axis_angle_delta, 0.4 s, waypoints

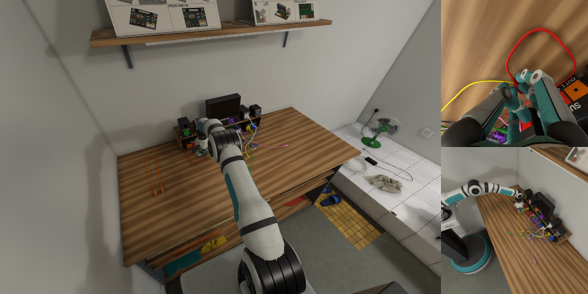R 794 -72 35, 9 -1 -100, 96 -25 9, 22, tips 0 28 99, 17 -6 147, 10 12 147, -10 10 147, -17 -6 147. Base. Camera 20 153 835, 67 -30 -68, -41 -91 0

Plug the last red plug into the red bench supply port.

position: -1.4 -1.5 0.0; rotation: 0.02 0.06 -1.00 16.5; gripper: 0.8; thumb: 0.0 0.0 0.0; index: 0.0 0.0 0.0; middle: -0.9 -0.1 -0.3; ring: 0.9 -0.1 -0.4; little: 0.1 0.0 0.0
base: 0.0 0.0 0.0
